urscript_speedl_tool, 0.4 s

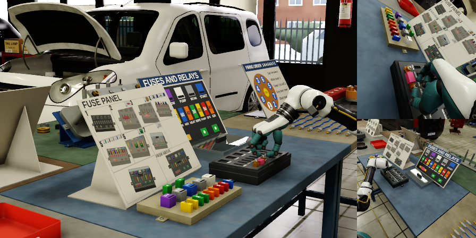R 259 396 1438, -14 99 -3, -95 -15 -28, 7, tips 18 32 106, 18 63 108, 6 43 72, -10 40 62, -21 40 56. Base. Camera 457, 0 19 98, 100 -1 0

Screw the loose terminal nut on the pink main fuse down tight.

speedl(in_tool([0.003, -0.003, 0.015, 0.01, 0.23, -1.51]), a=5)
rq_move(236)
set_thumb([0.000, 0.000, 0.000])
set_index([0.000, 0.000, 0.000])
set_middle([0.000, 0.000, 0.004])
set_ring([0.000, -0.001, 0.007])
set_little([-0.001, 0.000, 0.003])
set_base([0.000, 0.000, 0.000])
